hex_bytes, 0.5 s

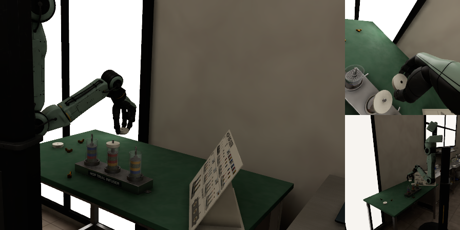R -199 436 1572, 1 100 1, 37 -1 93, 50, tips 19 19 149, 31 88 150, 8 88 150, -13 52 68. Base. Camera 660, 1 23 97, 100 -5 0

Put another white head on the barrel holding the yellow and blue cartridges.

3864B67F9800800800B1C800800800800800800800800800800800800800800800
